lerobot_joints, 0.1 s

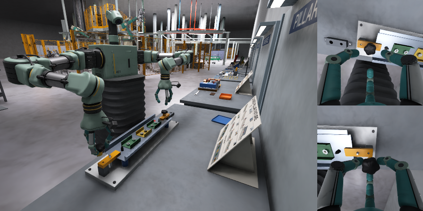R joints 81 67 -90 97 -124 98 -72, 464 -433 149, 0 0 -100, -32 -95 0, 37, tips 0 -26 146, 23 14 146, -24 13 146. L joints 92 32 -100 127 -124 98 26, 377 108 180, 0 0 -100, 77 -64 0, 60, tips 0 37 146, 33 -19 146, -34 -19 146. Torso joints 450. Base. Camera 951 -680 492, -59 74 -33, 78 62 1
{"right_j1.pos": 80.8, "right_j2.pos": 67.4, "right_j3.pos": -89.9, "right_j4.pos": 96.7, "right_j5.pos": -124.4, "right_j6.pos": 98.5, "right_j7.pos": -71.9, "right_grip.pos": 26, "right_thumb_x.pos": 0.0, "right_thumb_y.pos": -26.1, "right_thumb_z.pos": 145.9, "right_index_x.pos": 23.0, "right_index_y.pos": 13.7, "right_index_z.pos": 145.8, "right_middle_x.pos": -24.0, "right_middle_y.pos": 13.0, "right_middle_z.pos": 146.0, "left_j1.pos": 92.0, "left_j2.pos": 32.0, "left_j3.pos": -100.3, "left_j4.pos": 126.8, "left_j5.pos": -124.3, "left_j6.pos": 98.0, "left_j7.pos": 25.6, "left_grip.pos": 42, "left_thumb_x.pos": 0.0, "left_thumb_y.pos": 37.5, "left_thumb_z.pos": 145.9, "left_index_x.pos": 32.9, "left_index_y.pos": -18.9, "left_index_z.pos": 146.3, "left_middle_x.pos": -33.5, "left_middle_y.pos": -18.9, "left_middle_z.pos": 146.3, "t1.pos": 449.8, "forward.pos": 0.0, "left.pos": 0.0, "turn_left.pos": 0.0}

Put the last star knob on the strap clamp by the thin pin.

{"right_j1.pos": 84.2, "right_j2.pos": 67.0, "right_j3.pos": -94.4, "right_j4.pos": 98.3, "right_j5.pos": -122.7, "right_j6.pos": 96.6, "right_j7.pos": -92.5, "right_grip.pos": 16, "right_thumb_x.pos": 0.0, "right_thumb_y.pos": -14.8, "right_thumb_z.pos": 141.6, "right_index_x.pos": 9.5, "right_index_y.pos": 5.8, "right_index_z.pos": 139.6, "right_middle_x.pos": -9.4, "right_middle_y.pos": 3.9, "right_middle_z.pos": 139.5, "left_j1.pos": 92.0, "left_j2.pos": 32.0, "left_j3.pos": -100.3, "left_j4.pos": 126.8, "left_j5.pos": -124.4, "left_j6.pos": 98.0, "left_j7.pos": 25.6, "left_grip.pos": 42, "left_thumb_x.pos": 0.0, "left_thumb_y.pos": 37.1, "left_thumb_z.pos": 145.8, "left_index_x.pos": 33.1, "left_index_y.pos": -18.9, "left_index_z.pos": 146.3, "left_middle_x.pos": -33.3, "left_middle_y.pos": -18.7, "left_middle_z.pos": 146.2, "t1.pos": 449.9, "forward.pos": 0.1, "left.pos": 0.1, "turn_left.pos": 0.0}
